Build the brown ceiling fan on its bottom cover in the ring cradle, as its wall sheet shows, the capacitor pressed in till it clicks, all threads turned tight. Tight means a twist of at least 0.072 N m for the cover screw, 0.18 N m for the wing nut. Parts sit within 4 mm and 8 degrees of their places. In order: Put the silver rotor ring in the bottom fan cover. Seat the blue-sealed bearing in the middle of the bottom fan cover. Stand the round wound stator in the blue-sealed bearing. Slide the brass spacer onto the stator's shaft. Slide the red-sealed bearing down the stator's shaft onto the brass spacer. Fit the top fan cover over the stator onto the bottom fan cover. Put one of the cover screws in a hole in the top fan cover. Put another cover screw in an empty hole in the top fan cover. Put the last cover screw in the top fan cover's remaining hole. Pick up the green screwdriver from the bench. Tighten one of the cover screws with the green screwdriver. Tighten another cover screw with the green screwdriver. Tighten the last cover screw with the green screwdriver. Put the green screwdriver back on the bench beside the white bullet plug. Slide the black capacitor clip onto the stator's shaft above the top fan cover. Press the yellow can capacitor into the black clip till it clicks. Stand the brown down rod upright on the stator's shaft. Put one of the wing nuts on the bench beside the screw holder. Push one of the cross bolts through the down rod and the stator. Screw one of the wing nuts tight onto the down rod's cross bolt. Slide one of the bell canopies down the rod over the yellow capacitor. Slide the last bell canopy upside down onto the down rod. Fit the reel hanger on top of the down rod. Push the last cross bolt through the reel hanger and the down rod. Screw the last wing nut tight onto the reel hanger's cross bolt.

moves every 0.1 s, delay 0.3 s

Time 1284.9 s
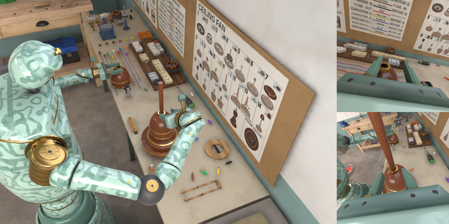C544 R497714471455549575586499552048e484697370 L430742598593500537537500407056e324732530

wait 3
L499500500
L500496500
L500492500
L500491500
L500494499
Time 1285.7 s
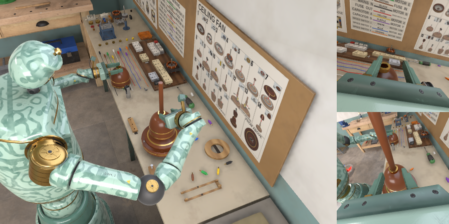C544 R497714471455549575586499552048e484697370 L430742598592500538538499408056e324732530

hold
hold
hold
hold
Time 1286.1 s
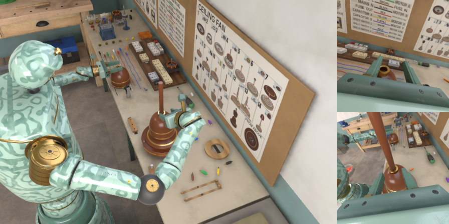C544 R497714471455549575586499552048e484697370 L430740598592501538538498408056e323730531

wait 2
L496501505
L493502510501501500500
L492503510
L494503508501501500500
L496501504501500500500
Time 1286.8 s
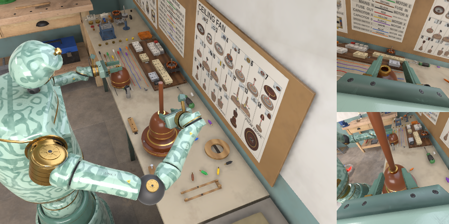C544 R497714471455549575586499552048e484697370 L429740599593501538538498407056e323730531

hold
hold
hold
L500500500
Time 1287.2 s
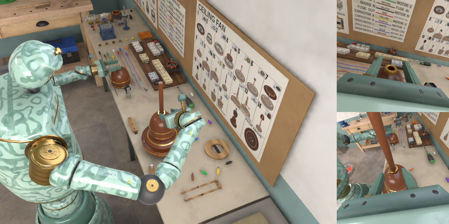C544 R497714471455549575586499552048e484697370 L427741602593500537537500407056e324730532

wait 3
L500504500
L500509500
L500511500
L500508500
L500505500
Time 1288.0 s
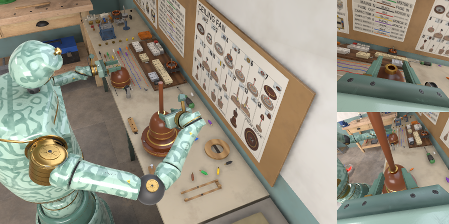C544 R497714471455549575586499552048e484697370 L427742602593500537537500407056e324730531

hold
hold
hold
L499499500500500500460
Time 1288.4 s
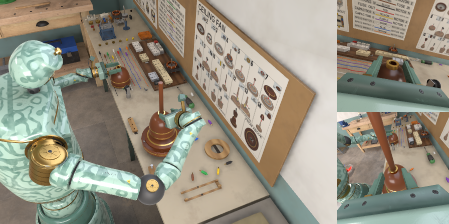C544 R497714471455549575586499552048e484697370 L427745602593500537537500407056e326732530

L499499500500500500460
L500499500500500500460
L500500499500500500490
L500500499500500500490
L499500500500500500490
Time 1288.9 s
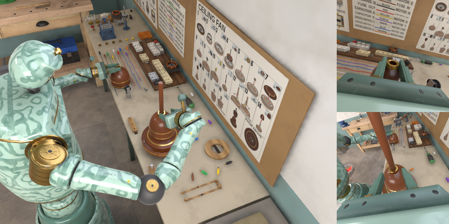C544 R497714471455549575586499552048e484697370 L427745602593500537537500407033e326732530

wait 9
R496498491 L500488500
R492496481 L500475498499501500500
R488494470 L503459491495503499500
R485493464 L507452482488507497500
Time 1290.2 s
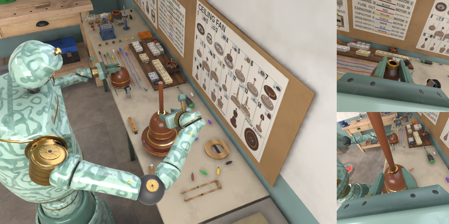C544 R497714471455549575586499552048e484697370 L427745602593500537537500407033e326732530

R484492463 L516454465476513495500
R485493465 L523460450466519494500
R488494471 L527467440459522494500e497454528
R491496477 L528470437457524495500
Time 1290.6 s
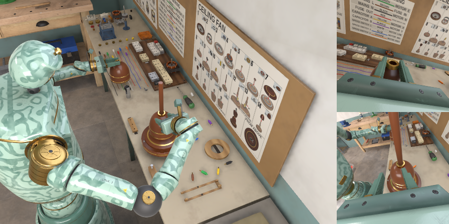C544 R492711458456549575586499551048e480697354 L429728597595502531531487406033e317716540

R493497484 L527473436456524499500
R495497488 L526473437456524504500
R497498493 L525474436456524509500
L525474436456524512500
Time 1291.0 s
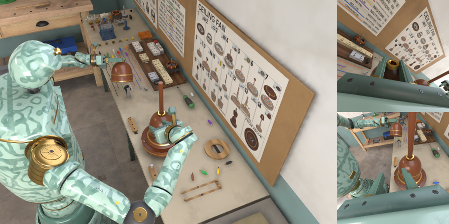C544 R487710448456549575586499551048e477696346 L439717576600504502504440420033e317703548

L525474436457524516500
L524474437460524519500
L523474437463523524500
L523474438465523528500e560458515
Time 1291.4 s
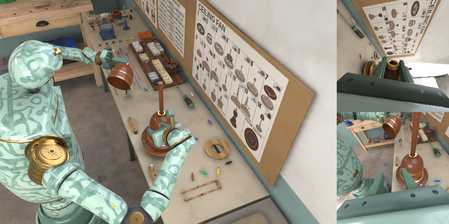C544 R486709445455549575586499552048e476695343 L449706549594504466494404473033e328687560

L522473438467524530500e566453507
L522473439469524531500
L522474440473523535500
L521474440478523538500
